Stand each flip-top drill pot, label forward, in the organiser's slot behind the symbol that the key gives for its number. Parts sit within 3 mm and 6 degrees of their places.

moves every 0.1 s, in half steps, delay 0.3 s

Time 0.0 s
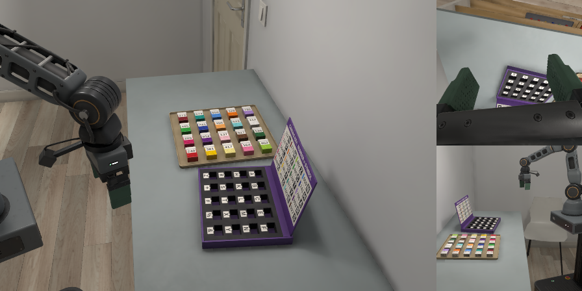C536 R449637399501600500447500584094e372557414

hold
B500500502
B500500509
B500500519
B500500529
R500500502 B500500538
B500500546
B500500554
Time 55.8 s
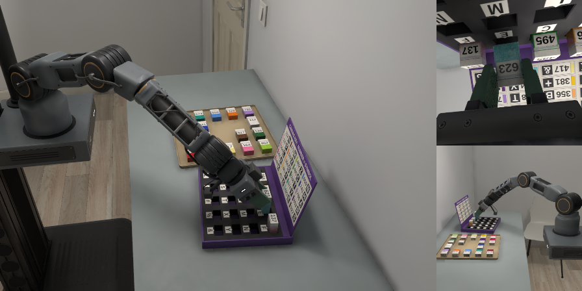C536 R534682440567574505490502599033e434608476

hold
hold
hold
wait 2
R502500500
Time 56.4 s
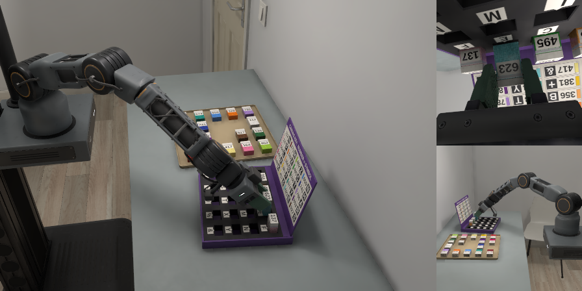C536 R534683440568573505493500600033e434610476

R506502499500498500500
R510504500
R508504500
R506504501
R502508500
R500512500
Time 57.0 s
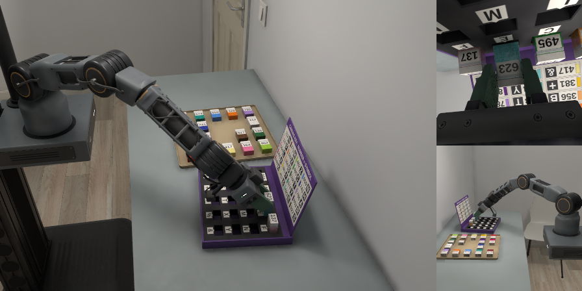C536 R535683440568573506492500600033e435611476

R500512500
R500510500
R500510500
R500510500
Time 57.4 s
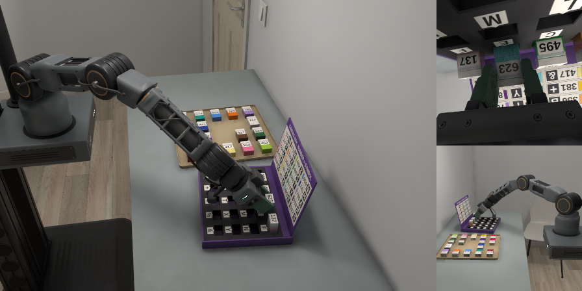C536 R536685440568573506492500600033e435613476

R500512500
R500512500
R500512500
R500508500
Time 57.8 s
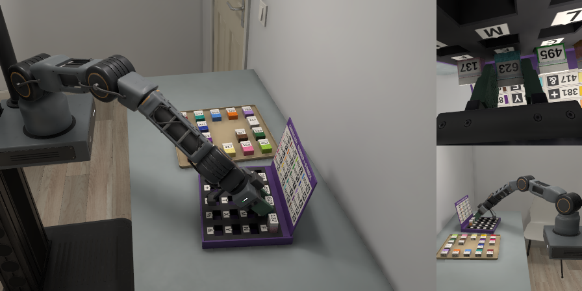C536 R536687440568573506492500600033e436615475

hold
hold
R500500500500500500510
hold
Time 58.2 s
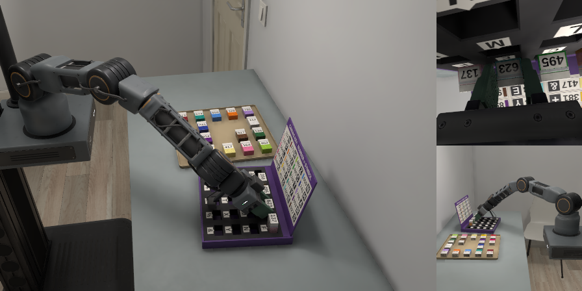C536 R536689440568573506492500600033e436616475

hold
hold
R498498500
R494496499
R487488499498498500500
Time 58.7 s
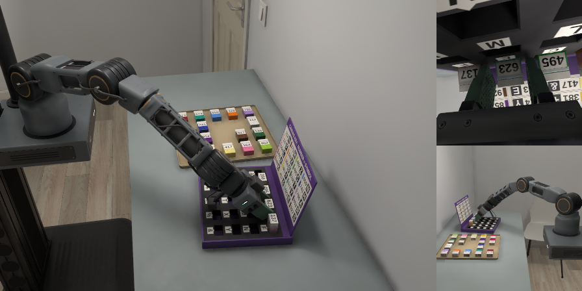C536 R536690440568573506492500600043e436616475

R477480499495494503500
R470476504489490508500
R472480514482484514500
R476488534477478517500
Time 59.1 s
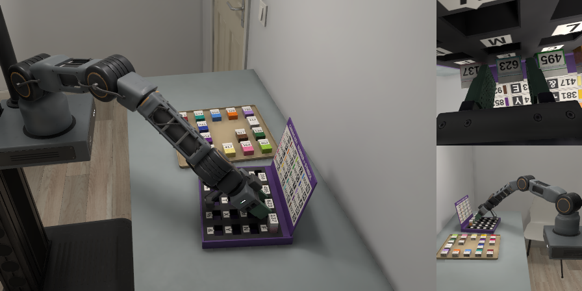C536 R534688440568573506491501600043e435614475

R481498557475476519500
R481500577474476520500
R479502594474476520500
R476502601474476520500
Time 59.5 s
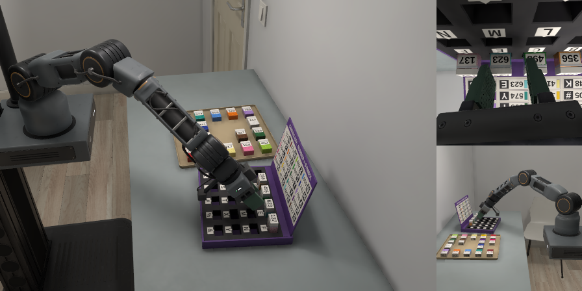C536 R528685444560580503478513597043e433605478

R477502605476476521500
R479502605476476521500
R479502603474476520500
R477500603474476520500
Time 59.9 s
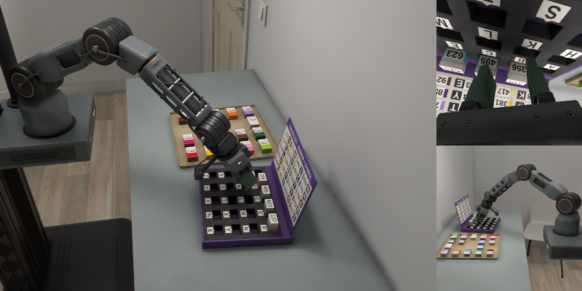C536 R524685464548588497459526587043e434596488

R477500603474476520500
R477502603474476522500
R479502603474476522500
R479500603474476520500
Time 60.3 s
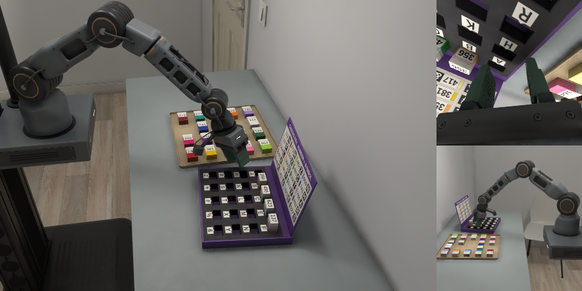C536 R519685486536592487440534573043e434590502

R479500603474476520500
R479500603475476519500
R479500603475476519500
R479500603474476520500
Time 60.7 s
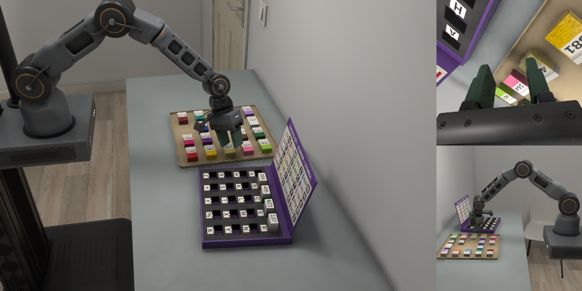C536 R514685508526593474424536554043e434588515

R479500603474476520500
R479500603474476522500
R481498602476476521500
R481500602475476519500
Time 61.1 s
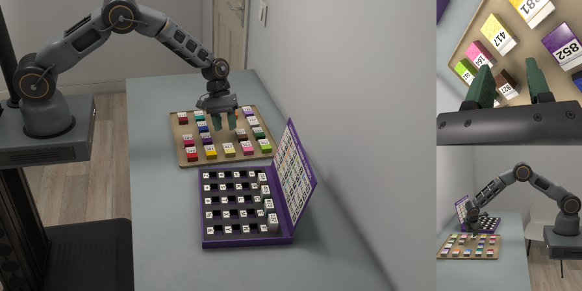C536 R509685530519590460411533533043e434591529

R481500602475476519500
R480500598474476520500
R482502590474476520500
R485508573475476519500
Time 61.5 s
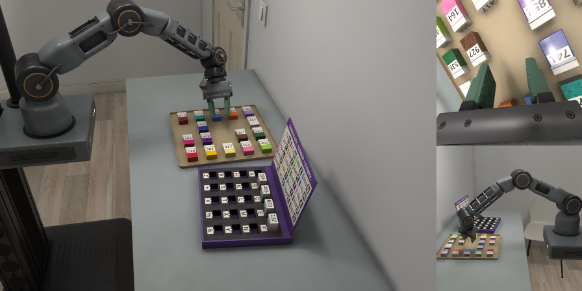C536 R505685551514583447403523511043e434598543

R490514551475476519500
R496516529479480517500
R499512513484486512500
R500506502491492506500
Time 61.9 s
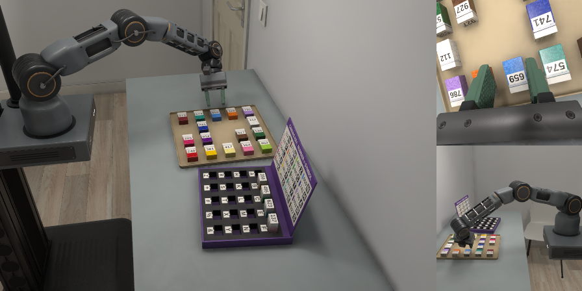C536 R501686569513574434401509490043e432611556

R500502498
hold
hold
hold
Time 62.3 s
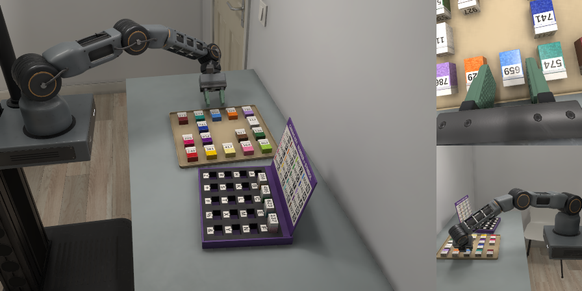C536 R501688571514568428402500481043e432620560

R500518500
R500532500500498502500
R498538500
R500530500500498500486
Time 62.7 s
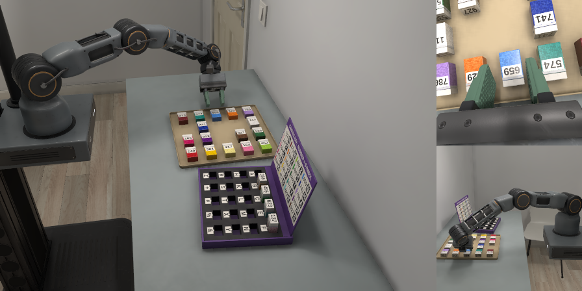C536 R501688571514568428402501481043e432620560

R500518500
R500508500
R500502500
hold
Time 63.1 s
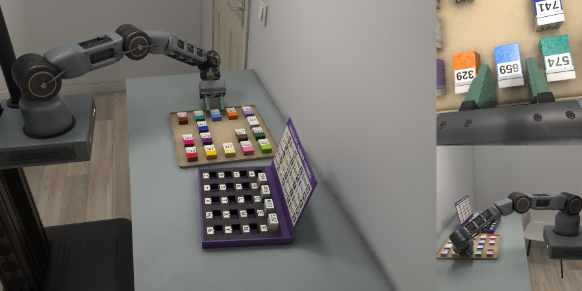C536 R501695571515568428402500480043e433625561

hold
R500496500
R500488500502502500500
R500472492509508494500
R502462479514514489500
R505460456519518486500
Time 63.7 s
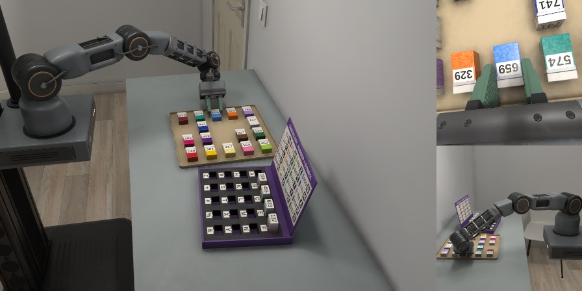C536 R501695571515568428402500480033e433625561

R506468433523522483500
R508476412525524481500
R510482400526524480500
R511484396526524480500
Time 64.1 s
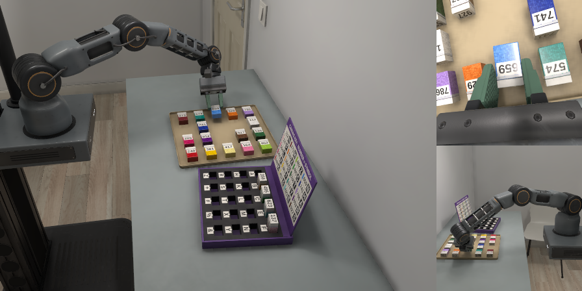C536 R501689567514573434401508488033e433614557

R511484396525526481500
R509486396525526481500
R511488396526524480500
R511488396526524480500
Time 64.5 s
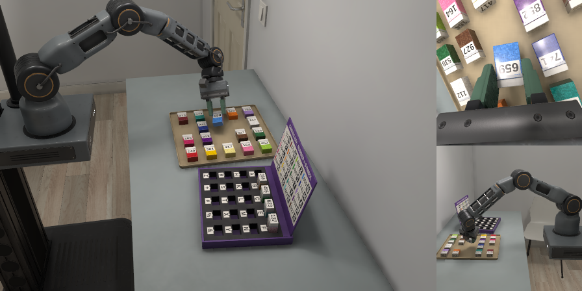C536 R503685547515583446403523508033e433597543

R511488396525524481500
R511490396525524483500
R513490395525524483500
R513492395525524481500
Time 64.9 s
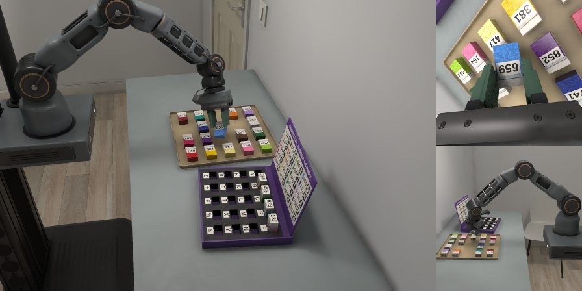C536 R506682525519590460411532531033e431587529

R513492395524524479500
R511494396526524480500
R513494395526524480500
R513494395525524481500
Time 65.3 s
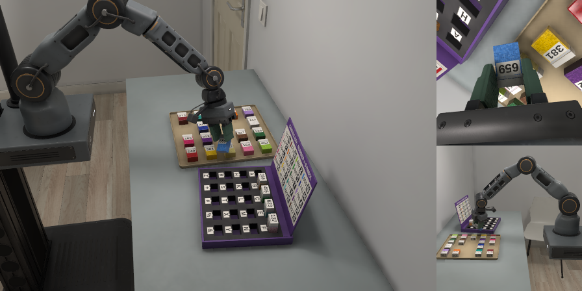C536 R508680503525593473423536552033e429582515

R513496395525524481500
R513496395526524480500
R513498395526526480500
R513498395525526481500
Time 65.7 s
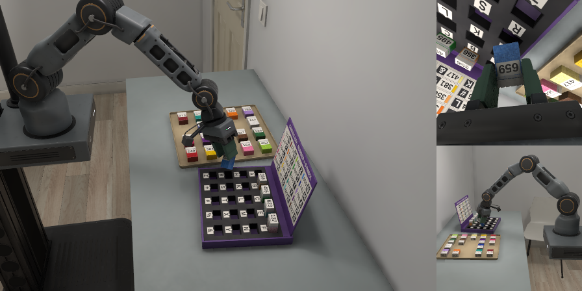C536 R511679481535593486439534571033e428582502

R513500395525524481500
R513500395526524478500
R515502395526524478500
R516506399525524481500
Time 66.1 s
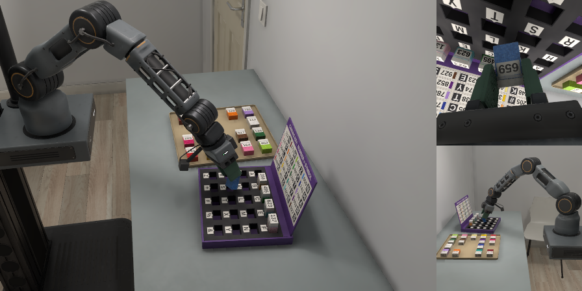C536 R514679458546589496457526587033e427587488

R518510408525524481500
R520514430523524481500
R521516455521520483500
R516514480514514489500
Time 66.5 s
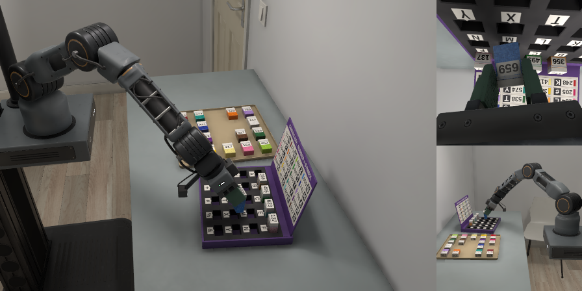C536 R517679436558581503476514596033e427596475

R509508492507508494500
R504502499
hold
hold
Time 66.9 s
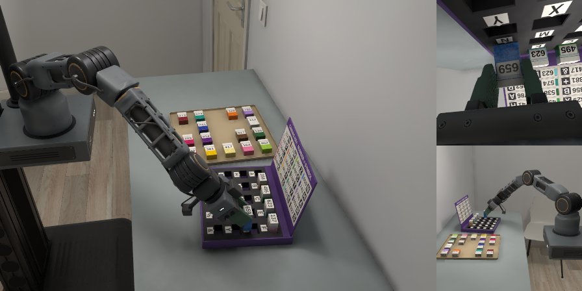C536 R521682425567574506491501600033e428607469

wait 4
R502500502
R506500501
R511502502
R513502501502500498500
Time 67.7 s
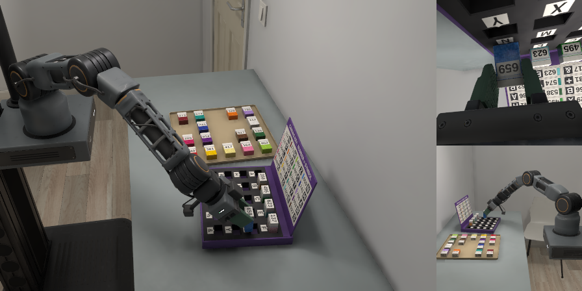C536 R521683425568573505492500600033e428607468

R513504501
R512502499
R510504500
R506504501
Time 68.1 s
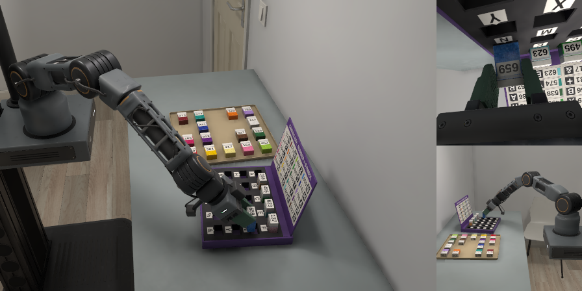C536 R523683426568573506492500600033e429609469

R504506501
R502508500
R500512500
R500512500
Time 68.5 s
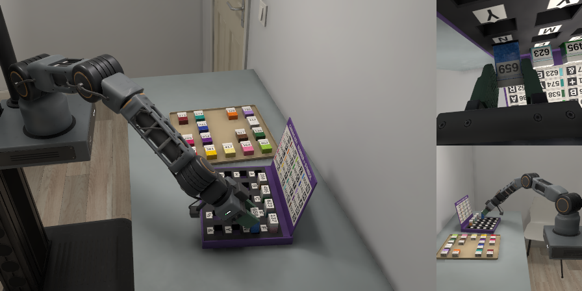C536 R525684426569573506492500600033e430611468

R500512500
R500512500
R500512500
R500512500
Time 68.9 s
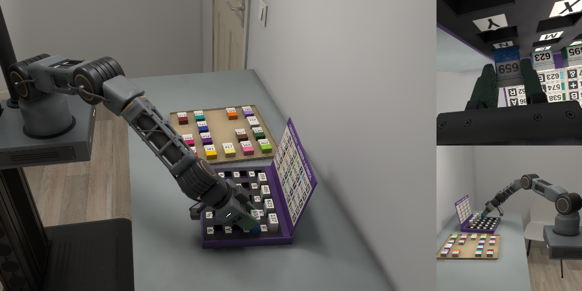C536 R526686426569573506492500600033e430613468

R500512500
R498510500
hold
hold
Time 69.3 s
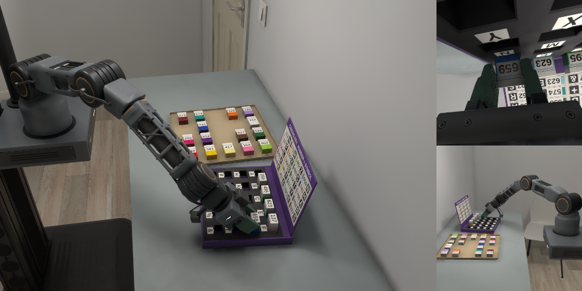C536 R526688426569573506492500600033e431615468

R500500500
hold
R500500500500500500510
hold
hold
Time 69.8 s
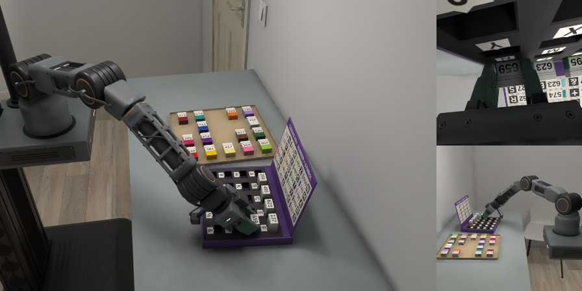C536 R526690426569572506492500600033e431615468

hold
hold
R496496499
R487488499498498500500
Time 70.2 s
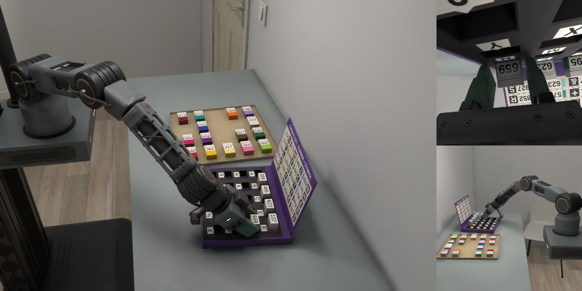C536 R526690426569572506492500600043e431615468

R477478499498498502500
R470474504495494505500
R470478514488488509500
R472484534482484514500
R473488559479480517500
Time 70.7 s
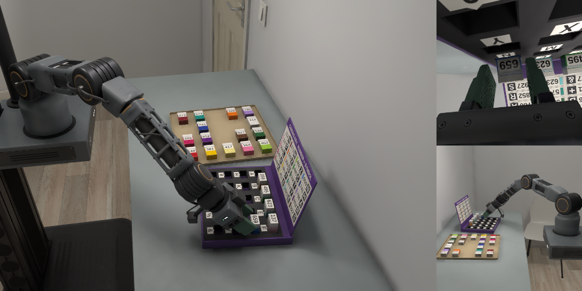C536 R523687426568573506491500600043e430612468

R470490580475476519500
R466490593474474520500
R466490599474476520500
R464492602474476520500
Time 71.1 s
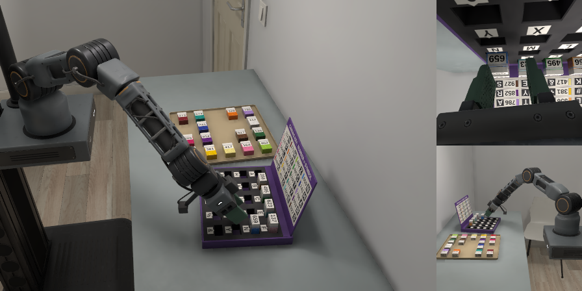C536 R517684432561579504480511597043e428601472

R464494603474476522500
R464494602476476521500
R466494601475476519500
R464496602474476520500
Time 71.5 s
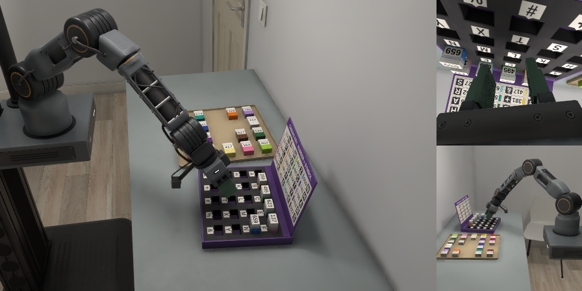C536 R509682452549587497461525589043e426587485

R464496602474474522500
R466498599474474522500
R466498599474476520500
R466498599474476520500
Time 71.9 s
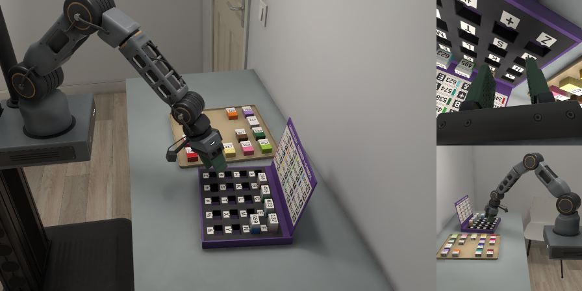C536 R502681474538592488442533575043e423578498

R466500599475476519500
R465502597475476519500
R464502600474476520500
R466502599474476520500
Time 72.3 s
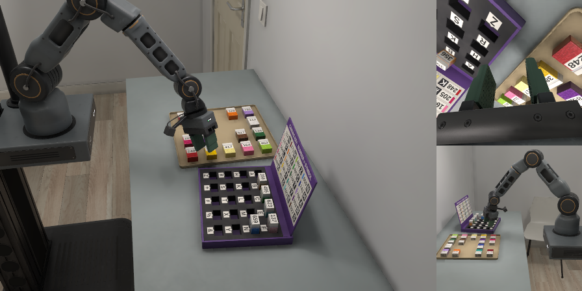C536 R494680495527593476425536556043e421574511

R466504599476476521500
R466506599476476521500
R468506599475476519500
R468506599474476520500
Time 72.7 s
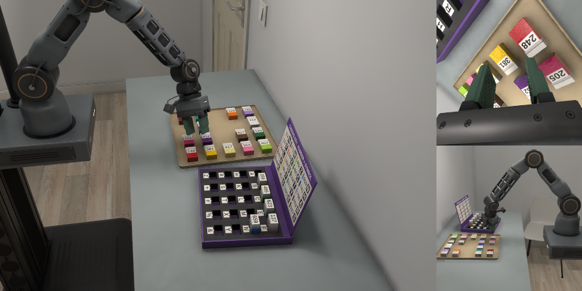C536 R487680516520590462412534534043e420574523

R468506599474476520500
R466508599475476519500
R467510597475476519500
R471512588475476519500
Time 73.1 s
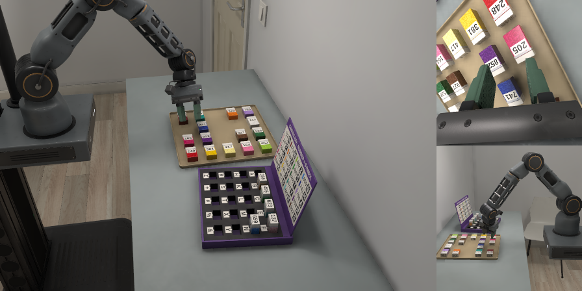C536 R479681537515584449404525513043e420578537

R477516574475476519500
R482520553479480517500
R488522531484486513500
R497516513491492508500
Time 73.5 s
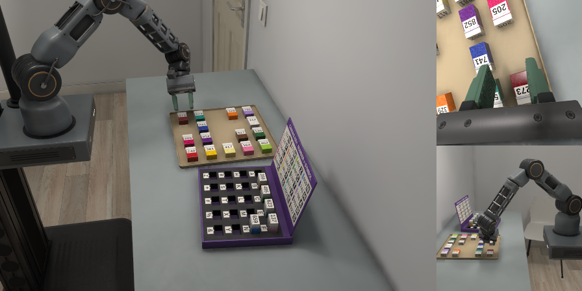C536 R473683557514575436401511492043e419586552

R501508504496496503500
R500502500
hold
hold
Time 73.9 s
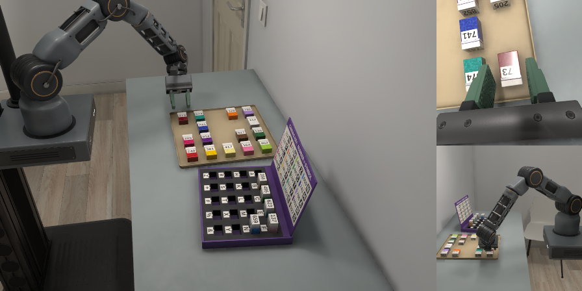C536 R470687565514568429402500480043e419593560

hold
R502518500500498500500
R504534501
R504540501
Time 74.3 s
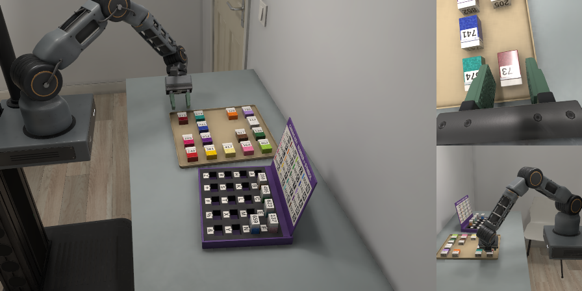C536 R470688565515568428402500480043e419594560

R502532500500500500486
R500520498
R500508500
hold
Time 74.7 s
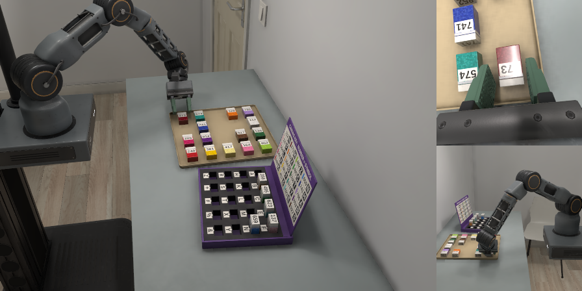C536 R470694565515568428402500479043e421597561

hold
hold
hold
hold
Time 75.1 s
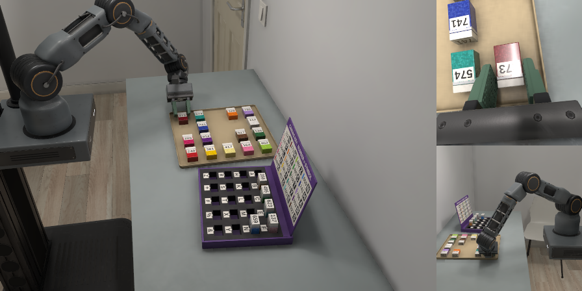C536 R470696565515568428402500479034e422599562

hold
R500494500502500500500
R500488500504502497500
R501474496507508494500
R504464489512514489500
R509464476519518486500
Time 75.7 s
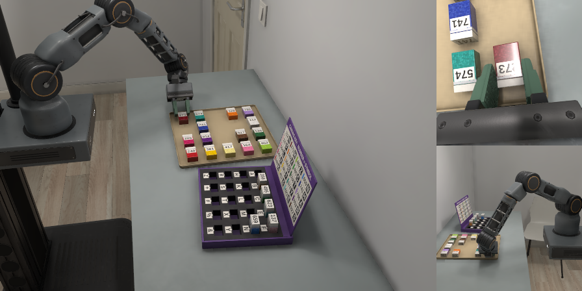C536 R470695565516569429402500479033e422599562

R516472460525522483500
R522480440525524481500
R527484423525524481500
R533484411526524480500
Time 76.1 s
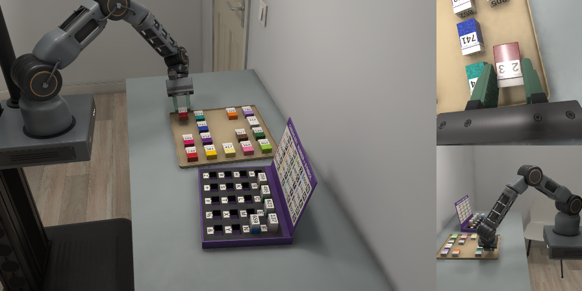C536 R472688562515575435401510490033e420592557

R535484405526524480500
R537484402525524481500
R537486402525524481500
R536486400526524480500
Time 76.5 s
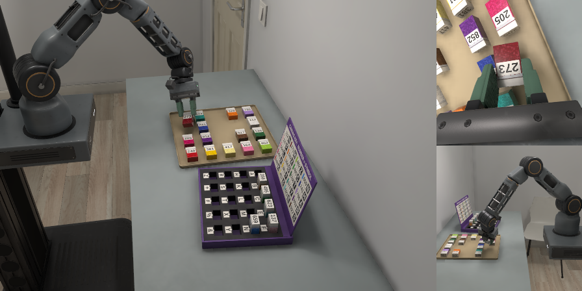C536 R478685545515584448404524511033e421582544

R536488400526524480500
R537488402525524481500
R537490402525526481500
R539490402525524481500
